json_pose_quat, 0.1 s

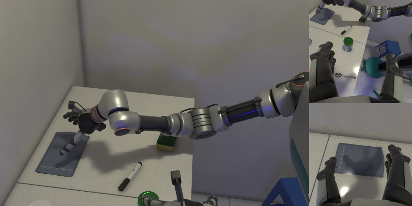R 847 -216 970, 73 -5 -68, 7 -99 15, 126, tips 0 -72 146, 23 74 147, 0 74 147, -23 74 147. L 473 179 1146, 4 -79 -61, -98 -15 14, 126, tips 0 76 145, 23 -74 147, 0 -74 147, -23 -74 147. Base. Camera 527 653 1757, 2 -81 -58, -100 -6 5
{"right": {"position": [0.847, -0.216, 0.970], "rotation": [0.055, 0.914, 0.063, 0.398], "gripper": 0.126, "thumb": [0.000, -0.072, 0.146], "index": [0.023, 0.074, 0.147], "middle": [0.000, 0.074, 0.147], "ring": [-0.023, 0.074, 0.147]}, "left": {"position": [0.473, 0.179, 1.146], "rotation": [0.330, 0.702, -0.561, 0.291], "gripper": 0.126, "thumb": [0.000, 0.076, 0.145], "index": [0.023, -0.074, 0.147], "middle": [0.000, -0.074, 0.147], "ring": [-0.023, -0.074, 0.147]}, "base": [0.000, 0.000, 0.000]}

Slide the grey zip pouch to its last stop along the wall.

{"right": {"position": [0.806, -0.229, 0.992], "rotation": [0.057, 0.918, 0.064, 0.387], "thumb": [0.000, -0.075, 0.146]}, "left": {"rotation": [0.329, 0.702, -0.561, 0.291]}}
